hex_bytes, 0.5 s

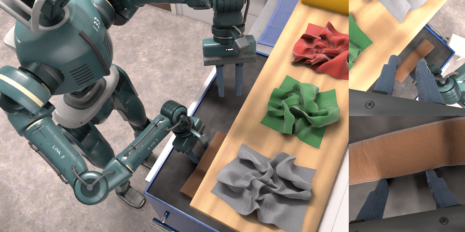R -34 1009 448, 30 94 -18, -50 -1 -87, 56. L 53 652 441, 1 87 -50, -100 1 0, 28. Base. Camera 1417, -10 86 50, 99 12 0

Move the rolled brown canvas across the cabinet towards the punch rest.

AB87F890D7F78C97FD7E0800800800800800800BF1800800800
